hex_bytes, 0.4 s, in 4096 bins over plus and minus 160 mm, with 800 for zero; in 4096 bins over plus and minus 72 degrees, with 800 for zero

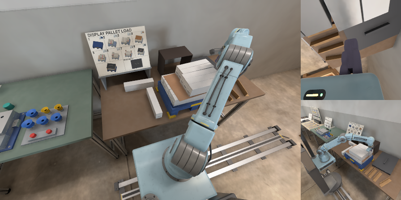R 482 487 721, -8 96 26, -28 -27 92, 0. Base. Camera 771, 0 80 60, 100 0 0

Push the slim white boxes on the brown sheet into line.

7E782C8C77B7807802FEC800800800
